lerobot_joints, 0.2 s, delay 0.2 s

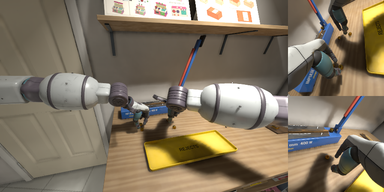R joints 130 34 -96 113 50 -89 106, 774 -33 65, 12 8 -99, 92 -39 8, 17, tips 21 32 153, 23 84 155, 9 54 93. L joints -38 123 70 121 72 -50 41, 693 144 49, -2 0 -100, -85 53 1, 15, tips 22 -34 153, 23 -83 155, 9 -56 85. Torso joints 291. Base. Head 14 26. Camera 264 22 452, 87 22 -44, 24 -97 0
{"right_j1.pos": 129.8, "right_j2.pos": 34.1, "right_j3.pos": -95.7, "right_j4.pos": 113.1, "right_j5.pos": 49.8, "right_j6.pos": -89.1, "right_j7.pos": 106.3, "right_grip.pos": 14, "right_thumb_x.pos": 21.1, "right_thumb_y.pos": 31.8, "right_thumb_z.pos": 153.3, "right_index_x.pos": 22.9, "right_index_y.pos": 83.8, "right_index_z.pos": 154.9, "right_middle_x.pos": 8.9, "right_middle_y.pos": 54.3, "right_middle_z.pos": 92.8, "left_j1.pos": -38.1, "left_j2.pos": 123.2, "left_j3.pos": 69.7, "left_j4.pos": 121.5, "left_j5.pos": 71.5, "left_j6.pos": -49.8, "left_j7.pos": 41.0, "left_grip.pos": 12, "left_thumb_x.pos": 22.0, "left_thumb_y.pos": -34.0, "left_thumb_z.pos": 153.2, "left_index_x.pos": 23.2, "left_index_y.pos": -82.5, "left_index_z.pos": 155.3, "left_middle_x.pos": 8.7, "left_middle_y.pos": -55.5, "left_middle_z.pos": 85.5, "t1.pos": 291.5, "forward.pos": 0.0, "left.pos": 0.0, "turn_left.pos": 0.0, "pan.pos": 13.9, "tilt.pos": 25.9}

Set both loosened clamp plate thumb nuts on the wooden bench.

{"right_j1.pos": 131.9, "right_j2.pos": 36.4, "right_j3.pos": -99.6, "right_j4.pos": 117.2, "right_j5.pos": 43.8, "right_j6.pos": -82.1, "right_j7.pos": 94.0, "right_grip.pos": 14, "right_thumb_x.pos": 21.1, "right_thumb_y.pos": 31.6, "right_thumb_z.pos": 153.3, "right_index_x.pos": 22.9, "right_index_y.pos": 84.0, "right_index_z.pos": 154.9, "right_middle_x.pos": 8.9, "right_middle_y.pos": 54.3, "right_middle_z.pos": 92.9, "left_j1.pos": -35.5, "left_j2.pos": 122.9, "left_j3.pos": 70.8, "left_j4.pos": 121.5, "left_j5.pos": 71.6, "left_j6.pos": -53.9, "left_j7.pos": 46.1, "left_grip.pos": 12, "left_thumb_x.pos": 21.1, "left_thumb_y.pos": -34.1, "left_thumb_z.pos": 153.1, "left_index_x.pos": 23.1, "left_index_y.pos": -82.1, "left_index_z.pos": 155.2, "left_middle_x.pos": 8.7, "left_middle_y.pos": -55.4, "left_middle_z.pos": 89.7, "t1.pos": 292.5, "forward.pos": 0.1, "left.pos": 0.1, "turn_left.pos": 0.0, "pan.pos": 13.9, "tilt.pos": 26.0}
